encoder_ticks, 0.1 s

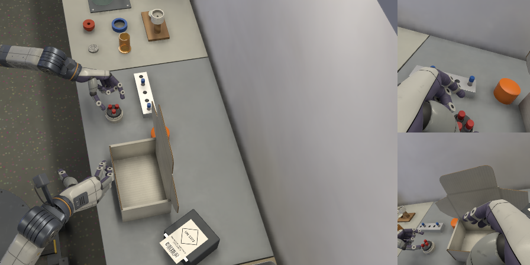R joints 16 54 11 129 87 -68 61, 460 -212 284, 3 85 -53, 100 -4 0, 96, tips 15 -10 124, 21 99 126, 4 104 126, -12 105 122, -28 103 103. L joints 19 32 -26 118 22 -60 83, 575 120 86, 32 -69 -65, -91 -42 0, 38, tips 15 -10 124, 15 -83 125, 6 -43 74, -10 -40 66, -21 -39 60. Torso joints 626. Camera 488 -866 1503, 20 49 -85, 97 -25 8
2225,2664,2173,3515,3037,1271,2737,96,15,-10,124,21,99,126,4,104,126,-12,105,122,-28,103,103,2261,2416,1751,3393,2297,1363,2995,38,15,-10,124,15,-83,125,6,-43,74,-10,-40,66,-21,-39,60,626

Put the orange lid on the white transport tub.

2225,2664,2173,3515,3037,1271,2737,96,15,-10,124,21,104,125,4,105,125,-13,105,122,-28,103,103,2261,2416,1751,3393,2299,1364,2994,38,15,-10,124,15,-83,125,7,-43,75,-10,-40,66,-21,-39,59,626
